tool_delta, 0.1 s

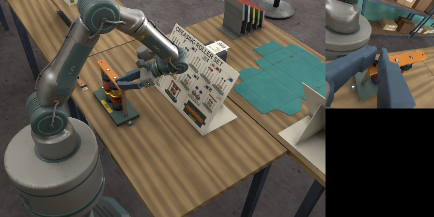R -171 904 1029, -90 43 0, -4 -9 99, 8. Base. Camera 1111, 0 71 70, 100 0 0

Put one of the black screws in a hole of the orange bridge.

R502501500500500501498 B500500500
